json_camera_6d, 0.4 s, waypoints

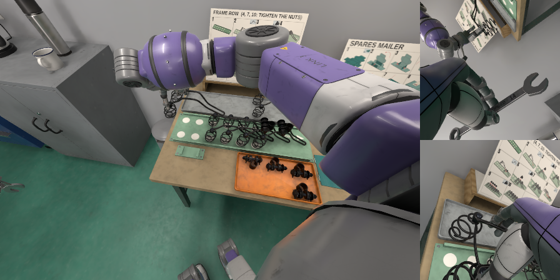R -127 -157 570, 7 49 87, 55 -75 37, 83, tips 15 -3 125, 24 99 125, 6 91 125, -10 43 57. L -509 84 331, -50 -71 50, -87 40 -29, 7, tips 14 -37 125, 22 -59 126, 4 -60 126, -10 -41 66. Base. Head -30 55. Camera 559, 0 -58 -82
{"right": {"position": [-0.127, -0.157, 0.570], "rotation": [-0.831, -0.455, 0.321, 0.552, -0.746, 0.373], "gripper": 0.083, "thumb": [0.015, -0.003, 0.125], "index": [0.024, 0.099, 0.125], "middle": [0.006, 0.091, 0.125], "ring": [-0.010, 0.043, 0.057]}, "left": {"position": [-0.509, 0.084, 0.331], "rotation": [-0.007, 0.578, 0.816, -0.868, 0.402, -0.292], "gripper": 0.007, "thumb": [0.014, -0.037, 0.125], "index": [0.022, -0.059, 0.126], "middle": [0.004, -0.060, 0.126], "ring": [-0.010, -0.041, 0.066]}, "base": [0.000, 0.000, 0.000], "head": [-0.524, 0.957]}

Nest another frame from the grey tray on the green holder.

{"right": {"position": [-0.127, -0.135, 0.594], "rotation": [-0.831, -0.439, 0.342, 0.551, -0.735, 0.395], "gripper": 0.068, "thumb": [0.019, 0.052, 0.118], "index": [0.022, 0.067, 0.126], "middle": [0.006, 0.072, 0.123], "ring": [-0.010, 0.044, 0.056]}, "left": {"position": [-0.509, 0.084, 0.331], "rotation": [-0.007, 0.577, 0.816, -0.868, 0.402, -0.292], "gripper": 0.000, "thumb": [0.015, -0.054, 0.119], "index": [0.021, -0.051, 0.123], "middle": [0.004, -0.052, 0.122], "ring": [-0.010, -0.041, 0.065]}, "base": [0.000, 0.000, 0.000], "head": [-0.524, 0.957]}
